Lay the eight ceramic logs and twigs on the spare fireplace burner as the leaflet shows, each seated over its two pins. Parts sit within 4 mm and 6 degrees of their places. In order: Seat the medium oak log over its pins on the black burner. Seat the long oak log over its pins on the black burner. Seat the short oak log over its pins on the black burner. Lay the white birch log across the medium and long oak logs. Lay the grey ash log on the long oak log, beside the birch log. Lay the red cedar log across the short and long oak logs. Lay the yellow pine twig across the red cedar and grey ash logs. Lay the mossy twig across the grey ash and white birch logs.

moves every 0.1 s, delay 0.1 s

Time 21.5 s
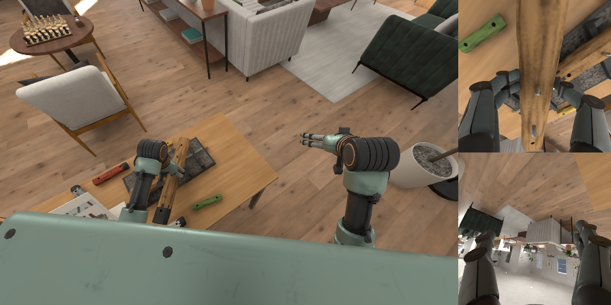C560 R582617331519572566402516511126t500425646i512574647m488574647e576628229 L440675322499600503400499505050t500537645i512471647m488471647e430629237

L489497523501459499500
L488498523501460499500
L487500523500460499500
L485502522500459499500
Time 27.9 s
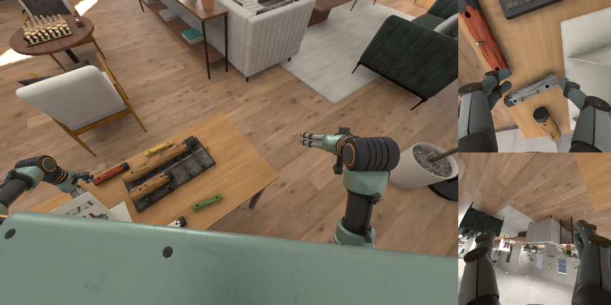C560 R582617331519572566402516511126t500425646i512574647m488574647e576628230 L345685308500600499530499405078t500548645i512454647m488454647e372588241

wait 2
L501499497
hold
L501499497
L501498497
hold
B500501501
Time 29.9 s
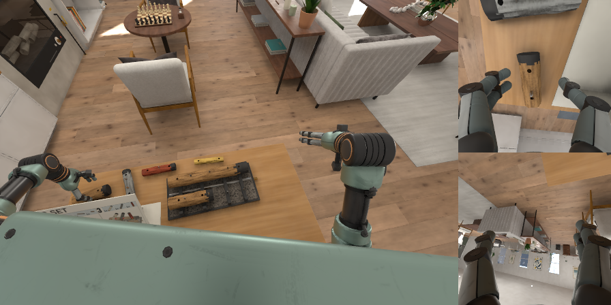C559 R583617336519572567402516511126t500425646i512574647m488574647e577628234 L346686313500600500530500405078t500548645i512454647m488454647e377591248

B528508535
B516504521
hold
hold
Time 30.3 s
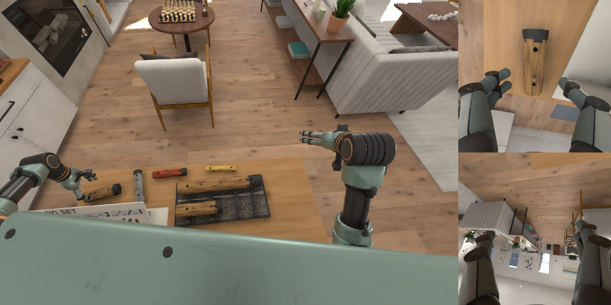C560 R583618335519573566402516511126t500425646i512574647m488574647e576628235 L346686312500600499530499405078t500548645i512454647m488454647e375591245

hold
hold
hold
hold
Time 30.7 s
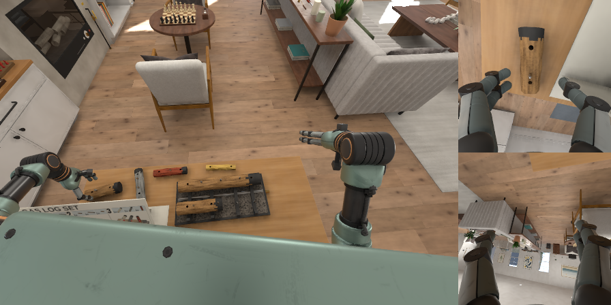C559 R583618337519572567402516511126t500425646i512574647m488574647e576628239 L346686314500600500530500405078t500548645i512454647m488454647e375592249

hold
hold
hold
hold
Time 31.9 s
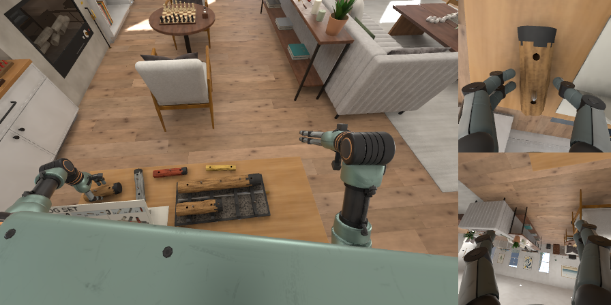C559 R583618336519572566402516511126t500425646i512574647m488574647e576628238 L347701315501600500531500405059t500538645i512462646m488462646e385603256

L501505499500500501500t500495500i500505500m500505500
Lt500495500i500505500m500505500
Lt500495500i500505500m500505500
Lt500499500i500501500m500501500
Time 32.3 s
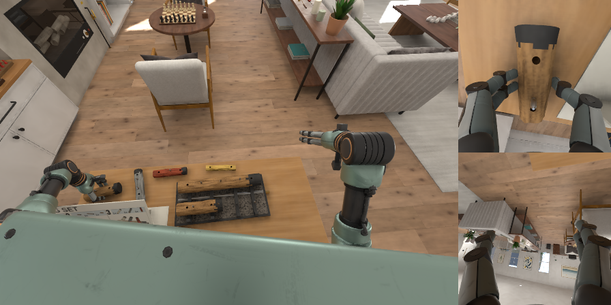C559 R583618336519572566402516511126t500425646i512574647m488574647e576628238 L347704315500600500531500405050t500533646i512467647m488467647e387604259

Lt500488497i500509498m500509498
Lt500476493i500518496m500518496
L500498499t500469488i500525493m500525493
L500497499
Lt500469488i500525493m500526493
L501497500i500526493
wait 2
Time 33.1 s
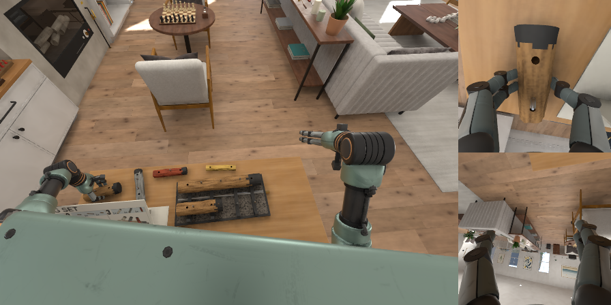C559 R583618336519572566402516511126t500425646i512574647m488574647e576628238 L347703315500600500531500405046t500531645i512468646m488468646e387604259

L501495499
L502490499500501500500
L506482502500504499500
L513474508500509498500
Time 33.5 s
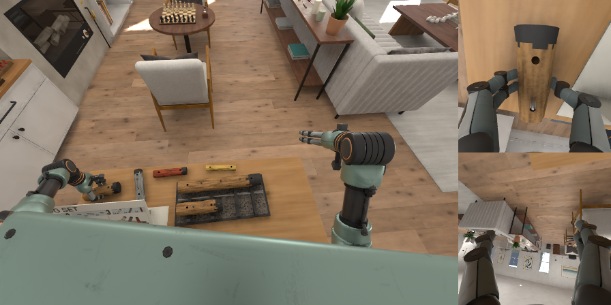C559 R583618336519572566402516511126t500425646i512574647m488574647e576628238 L348701315500600500529500404046t500531645i512468646m488468646e386604257

L525472516499520497500
L537475522499530495500
L544479526500537495500
L546483526500540495500
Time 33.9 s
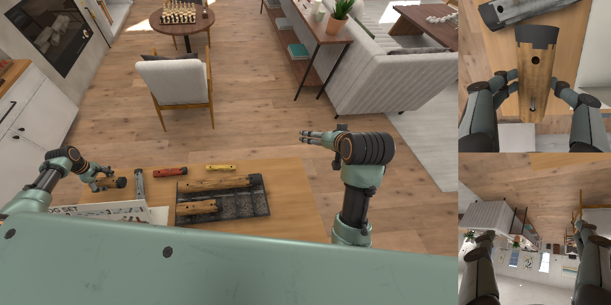C559 R583618336519572566402516511126t500425646i512574647m488574647e576628238 L360690324505600498495498400046t500531645i512468646m488468646e384602256

L548486527501543495500
L547488526502543496500
L548490525502543497500
L548491525503542497500
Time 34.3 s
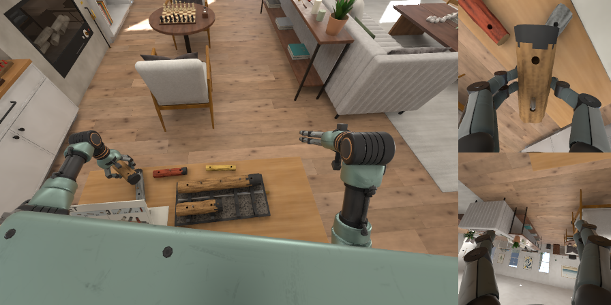C559 R583618336519572566402516511126t500425646i512574647m488574647e576628238 L381685335509599494434502425046t500531645i512468646m488468646e391607262

L549492524504542497500
L552493525504543498500
L552493523504541499500
L554492523504540499500
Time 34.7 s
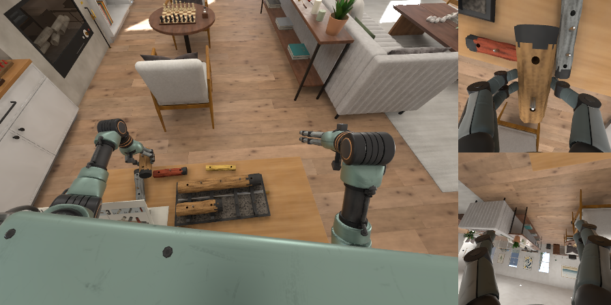C559 R583618336519572566402516511126t500425646i512574647m488574647e576628238 L402683347509599493403507479046t500531645i512468646m488468646e404614270

L555492521504539499500
L555492520504538499500
L556491518503538500500
L557490516503537500500
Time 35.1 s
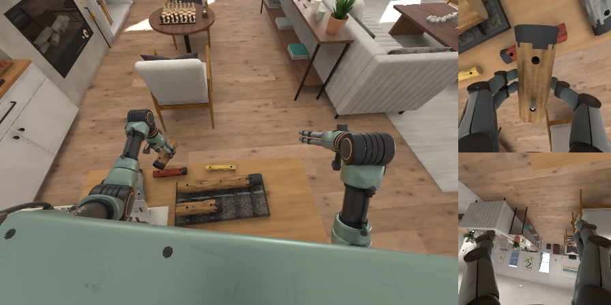C559 R583618336519572566402516511126t500425646i512574647m488574647e575628238 L426680356506600495408508537046t500531645i512468646m488468646e422618279

L559489514504536500500
L557489511504534501500
L557488509504533501500
L552489507503530501500
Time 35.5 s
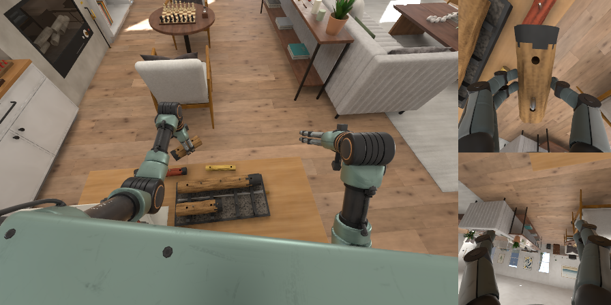C559 R583618336519572566402516511126t500425646i512574647m488574647e575628237 L451676363503600497440504580046t500531645i512468646m488468646e441618284

L543491504502523501500
L532492501502517501500
L519494500502510501500
L508497500501505500500
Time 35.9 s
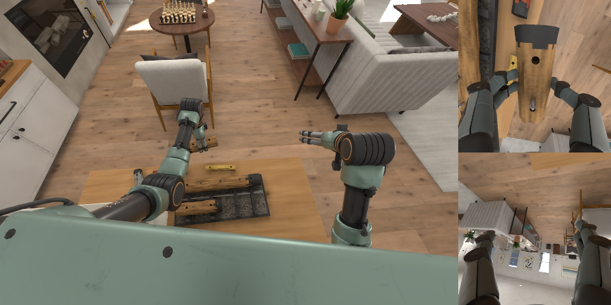C559 R583618336519572566402516511126t500425646i512574647m488574647e575628237 L468673365500600499469501595046t500531645i512468646m488468646e455616286

L502498499
hold
hold
hold
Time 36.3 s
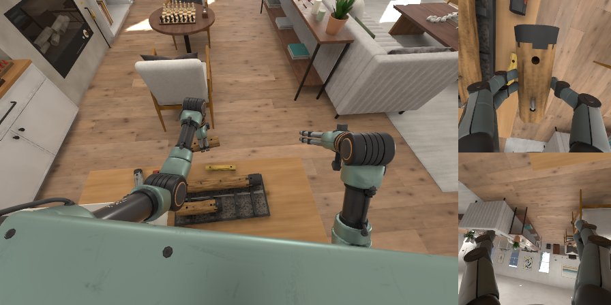C559 R583618336519572566402516511126t500425646i512574647m488574647e575628237 L470672365500600500472500596046t500531645i512468646m488468646e457615286

hold
hold
L499499499
L498499499
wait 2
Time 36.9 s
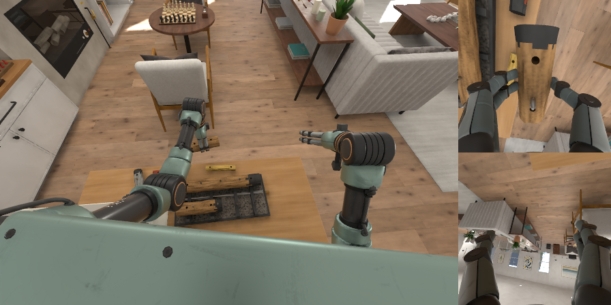C559 R583618336519572566402516511126t500425646i512574647m488574647e575628237 L469672365500600500471500596046t500531645i512468646m488468646e457615286

hold
B498499499
B491494496
B480488492
B469482488
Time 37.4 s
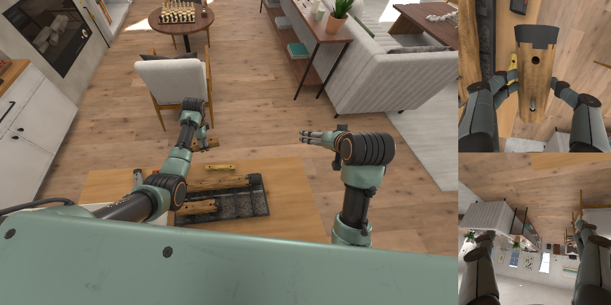C560 R583618336519572566402516511126t500425646i512574647m488574647e576628236 L470673364501600500471501596046t500531645i512468646m488468646e458615285

L503495494501500501500 B460478484
L503495494 B453474482
B448471480
B443468480
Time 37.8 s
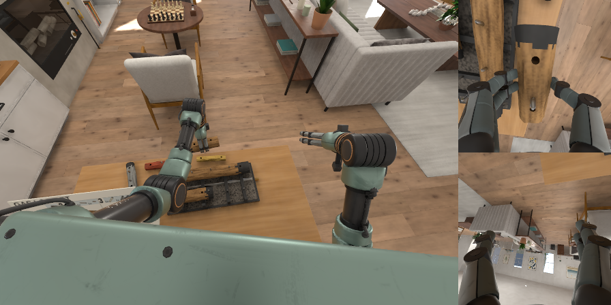C560 R583618335519572566402516511126t500425646i512574647m488574647e575628236 L469672364500600500471500596046t500531645i512468646m488468646e457616285

B442468478
B446470478
B449472479
B454475481
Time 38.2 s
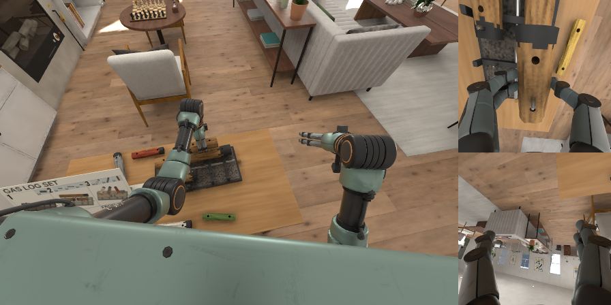C560 R581617333519572567402516511126t500425646i512574647m488574647e569629234 L466672362500600500471500596046t500531645i512468646m488468646e453617282

B461478484
R497502505 B470482487
B480488491
B490495496
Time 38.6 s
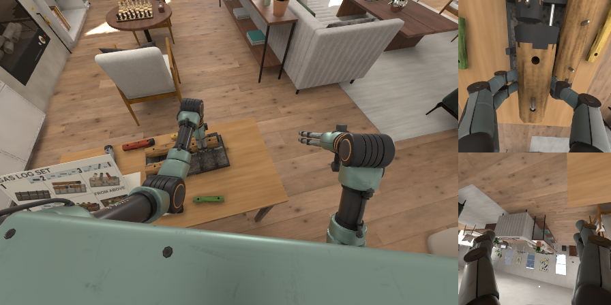C560 R581618334519572566402516511126t500425646i512574647m488574647e568629236 L466672364499600500471500596046t500531645i512468646m488468646e453616283

hold
R493500502
hold
hold
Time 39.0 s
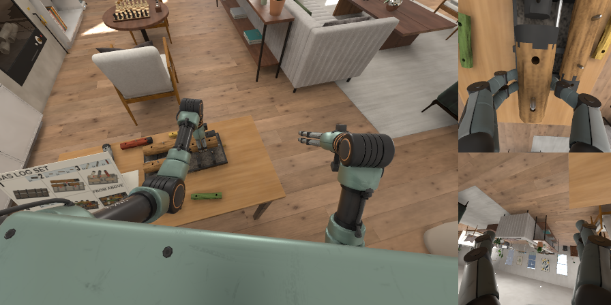C560 R581618334519572566402516511126t500425646i512574647m488574647e568629236 L467673363500600500471500596046t500531645i512468646m488468646e454617283

hold
hold
hold
hold
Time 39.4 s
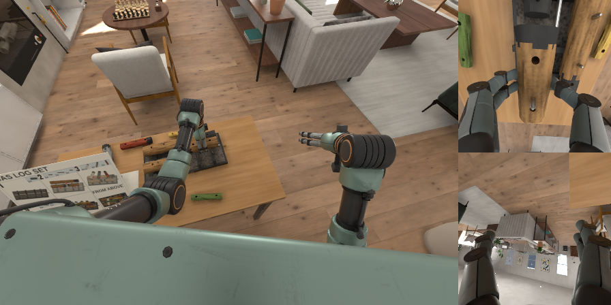C560 R581618334519572566402516511126t500425646i512574647m488574647e569629235 L467672363500600500471500596046t500531645i512468646m488468646e453617282

hold
R497500500 L499501499
L500510498
L500519497499500500500
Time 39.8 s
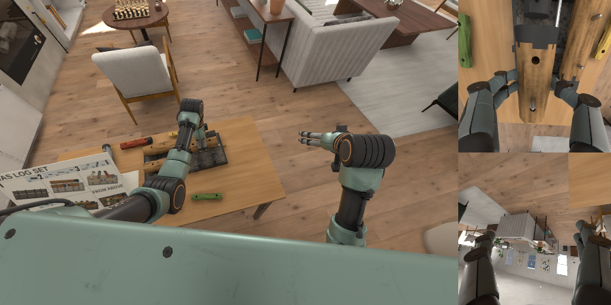C560 R581618334519572566402516511126t500425646i512574647m488574647e569629234 L467673363500600500471500596046t500531645i512468646m488468646e454617282

L499522498
L499521499
L498518499
L498515498
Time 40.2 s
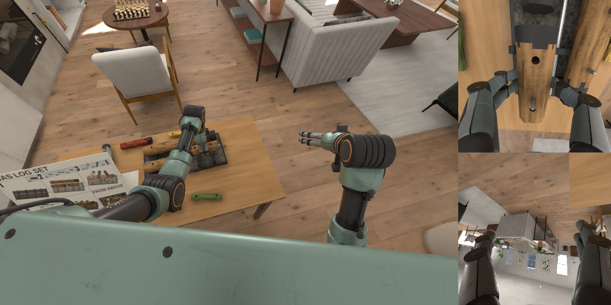C560 R581618334519572566402516511126t500425646i512574647m488574647e569629235 L467682363500600499471501596046t500531645i512468646m488468646e453616283

L499511498
L499508498
L499508498
L499509498
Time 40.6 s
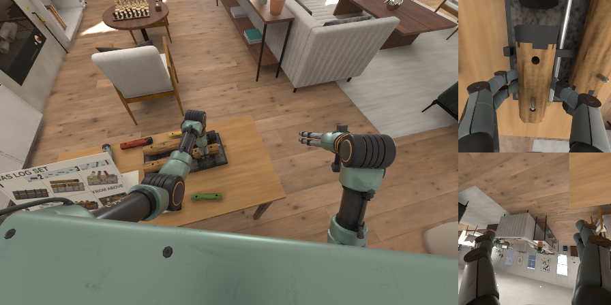C560 R581618334519572566402516511126t500425646i512574647m488574647e569629234 L467688363500600499471501596046t500531645i512468646m488468646e453616284

L498509498
L498509498
L499507498
L499504498
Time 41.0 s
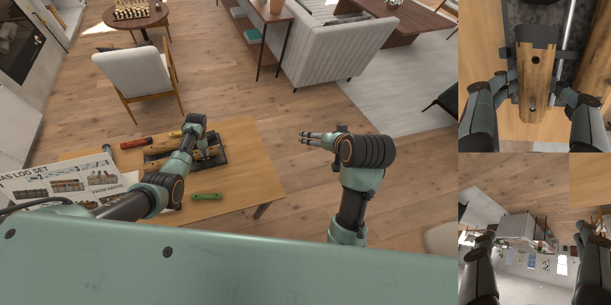C560 R581618334519572566402516511126t500425646i512574647m488574647e569629234 L467693363500600499471501596046t500531645i512468646m488468646e453615285

hold
Lt500470489i500526492m500526492
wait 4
L498500498
hold
hold
Lt500484496i500514497m500514497
L498499498t500499500i500500501m500500501
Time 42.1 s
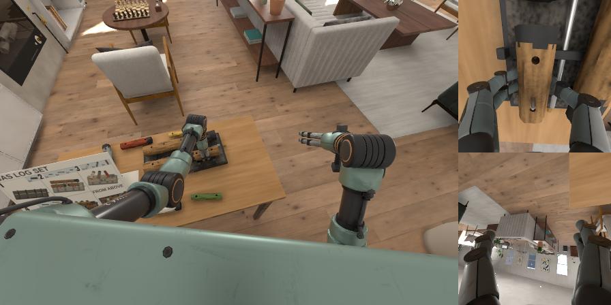C560 R581618334519572566402516511126t500425646i512574647m488574647e569629235 L467694363500600499472501596046t500531645i512468646m488468646e452615286

L498497498t500501500i500499500m500499500
L498493498t500503500i500498500m500498500
L499483498t500503499i500497499m500497499
L499474497t500508500i500494500m500494500
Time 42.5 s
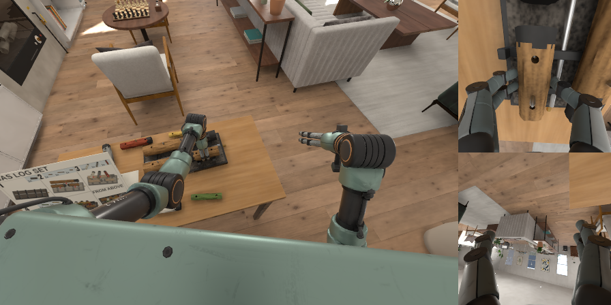C560 R581618334519572566402516511126t500425646i512574647m488574647e569629234 L467692363500600499471501596051t500534645i512465647m488465647e452615285

L494473492
L488478486500498500500i500496500m500496500
L478486476500496500500
L470493467500496500500
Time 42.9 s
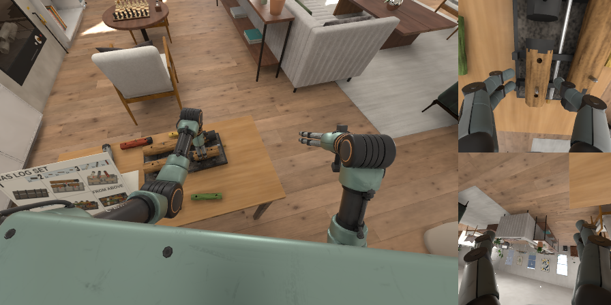C560 R581618334519572566402516511126t500425646i512574647m488574647e569629235 L464681359500600500470500595063t500540645i512460647m488460647e452618280

L464499460500496501500
L461503456501496501500
L461505454501498501500
L461506453501500502500
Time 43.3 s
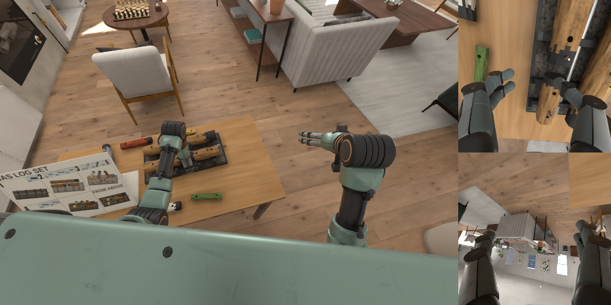C560 R581618334519572566402516511126t500425646i512574647m488574647e569629235 L448681341498600501464499593064t500541645i512460647m488460647e442627263

R497500499 L463506453501501502500
L464506451501503501500
L467505449500505501500
L469505448500506500500
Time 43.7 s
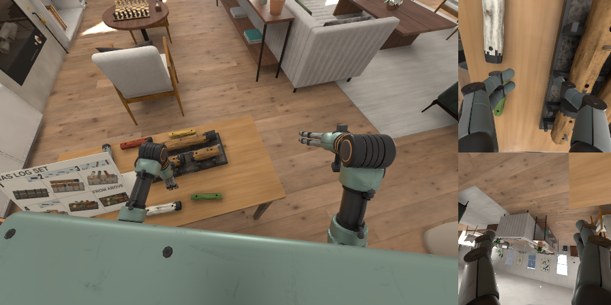C560 R581618334519572566402516511126t500425646i512574647m488574647e569629235 L433683321496600503468496595064t500541645i512460647m488460647e425628241

L473505451499507499500
L477505454498508498500
L483505464498506497500
L487504474498504498500
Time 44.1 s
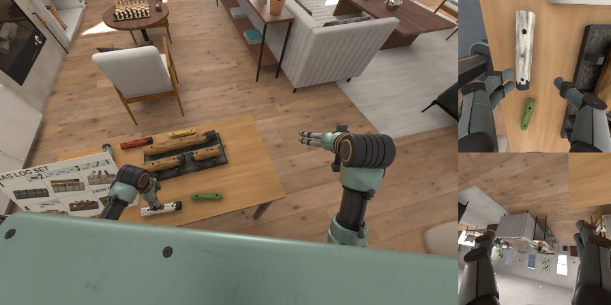C560 R581618334519572566402516511126t500425646i512574647m488574647e570629235 L423685300498600501478498598064t500541645i512460647m488460647e405619223

L492503485499503499500
L495502492
hold
hold
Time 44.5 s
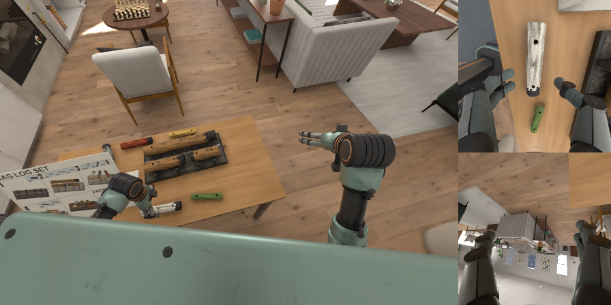C560 R581618334519572566402516511126t500425646i512574647m488574647e570629235 L421685295500600500481500598064t500541645i512460647m488460647e397613218

hold
L498509499t500495500i500505500m500505500
L498518499
L498524499t500495500i500505500m500505500
L498527498500500499500t500495500i500505500m500505500
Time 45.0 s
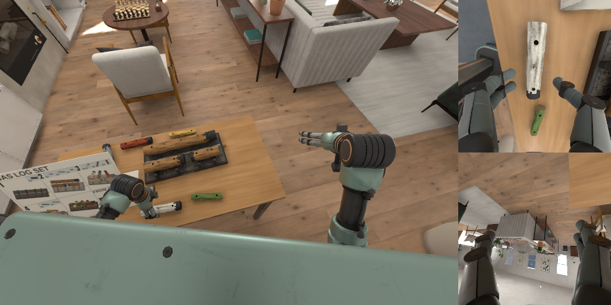C560 R581618334519572566402516511126t500425646i512574647m488574647e570629235 L421689295500600500481500598058t500538645i512463647m488463647e400615218

L498529498t500495500i500505500m500505500
L498527499500500500500t500495500i500505500m500505500
L499522499t500495500i500505500m500505500
L499515499t500495500i500505500m500505500
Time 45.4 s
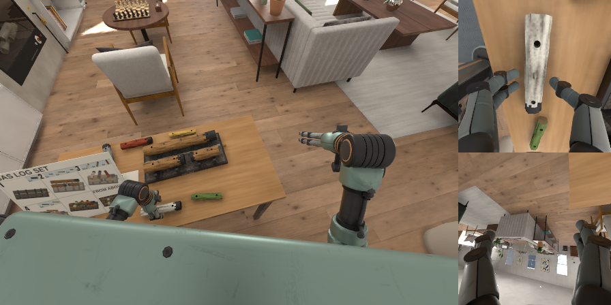C560 R581618334519572566402516511126t500425646i512574647m488574647e570629235 L420701294500600500481500598048t500532645i512468647m488468647e406619218

L498508499t500495500i500505500m500505500
Lt500495500i500505500m500505500
Lt500495500i500505500m500505500
Lt500501500i500505500m500505500
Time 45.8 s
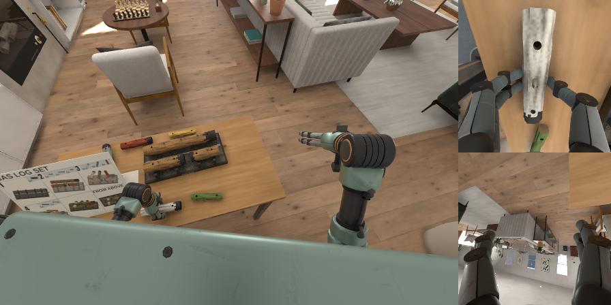C560 R581618334519572566402516511126t500425646i512574647m488574647e570629235 L420705294500600500481500598037t500527645i512473647m488473647e408620219

L499500499t500490497i500508498m500508498
L499496499t500478491i500516494m500516494
L499489501500498500500t500468485i500522491m500522491
L501479509500490500500
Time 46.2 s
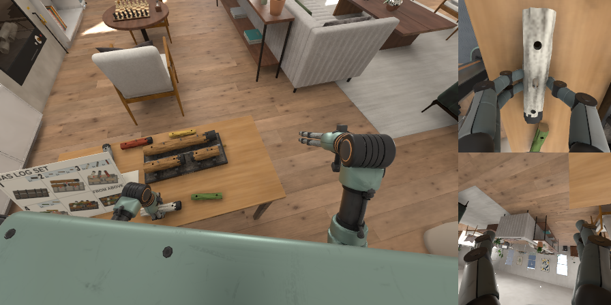C560 R581618334519572566402516511126t500425646i512574647m488574647e570629235 L420704294500600500481500598033t500525645i512476646m488476646e408620219

L504471518500479500500t500470487i500523492m500523492
L506468528500467500500
L507469534500458500500
L507469538500452501500
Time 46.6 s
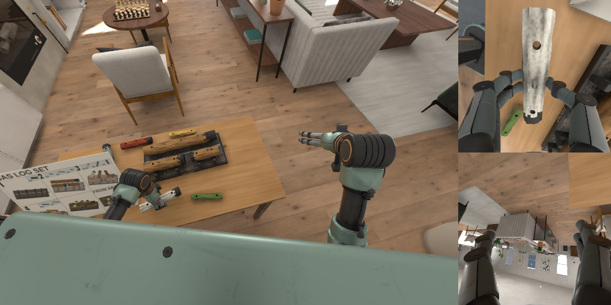C560 R581618334519572566402516511126t500425646i512574647m488574647e570629235 L423691304500600500445500583032t500524644i512476646m488476646e407620224

L506471537500451501500
L506472537501451500500
L505475533501455499500
L504480527500462499500
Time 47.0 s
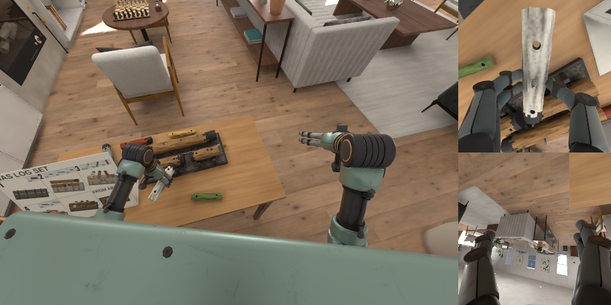C560 R581618334519572566402516511126t500425646i512574647m488574647e570629235 L426678321499600500403499526032t500524644i512476646m488476646e411624239

L502486519500472500500
L501492511500482500500
L500497504500492500500
L499499501501497500500
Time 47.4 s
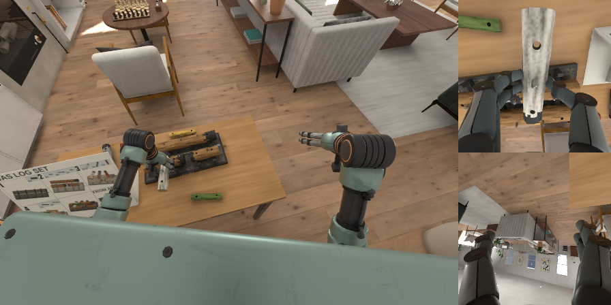C560 R581618334519572566402516511126t500425646i512574647m488574647e570629235 L428673329500600499401500489032t500524644i512476646m488476646e414625249

hold
hold
hold
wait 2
L497500498
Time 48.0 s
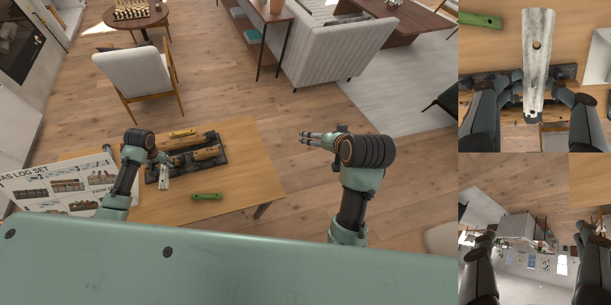C560 R581618334519572566402516511126t500425646i512574647m488574647e570629235 L428673329500600500401500487032t500524644i512476646m488476646e415625249

hold
L498500499
hold
hold
hold
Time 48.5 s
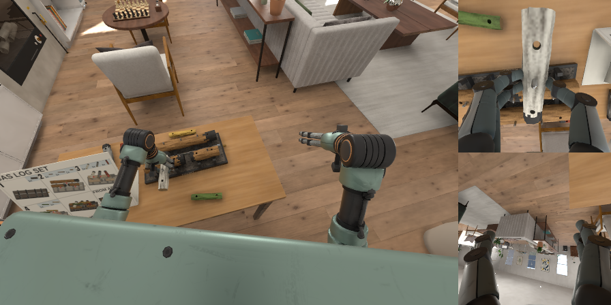C560 R581618334519572566402516511126t500425646i512574647m488574647e570629235 L428673329500600500401500487032t500524644i512476646m488476646e414625249

B503508495
B508521486
B513535477
B517545471
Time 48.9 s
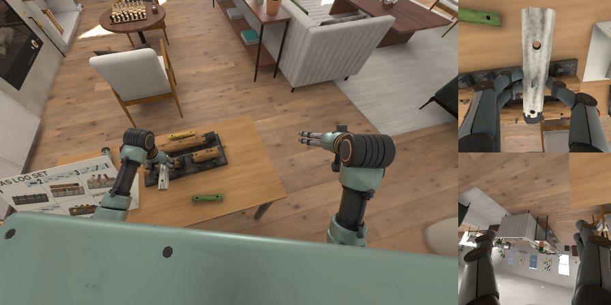C560 R580618334518572567402515511126t500425646i512574647m488574647e568629236 L426672330499600501401499487032t500524644i512476646m488476646e413625249

B519551468
R494500500 L497501499500500499500 B521554466
B519548468
B516540472
